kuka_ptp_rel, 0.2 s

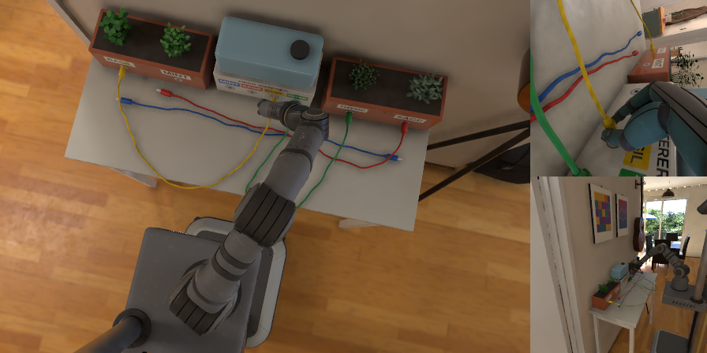R joints 26 44 7 93 -122 -50 15, 552 -45 50, 49 1 -87, -2 100 0, 4, tips 13 27 105, 14 48 106, 6 38 53. Torso joints 579. Base. Camera 211 -80 1138, 14 1 -99, 21 -98 2

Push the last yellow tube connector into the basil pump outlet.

PTP_REL {A1 -0.43, A2 0.89, A3 -0.25, A4 -1.63, A5 -0.34, A6 -0.34, A7 0.85}
GRIP(0.0)
